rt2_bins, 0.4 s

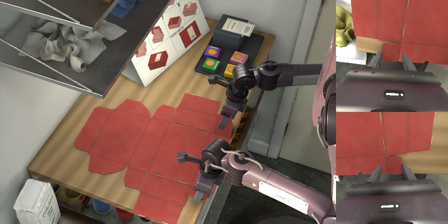R 379 -141 882, 21 5 -98, 2 -100 -5, 58. L 374 139 871, 18 -4 -98, 2 -100 4, 58. Base. Camera 206 916 2135, 22 -62 -76, -94 -33 0

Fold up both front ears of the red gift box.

0 125 160 137 145 116 126 126 126 95 144 113 109 131 125 128 128 128
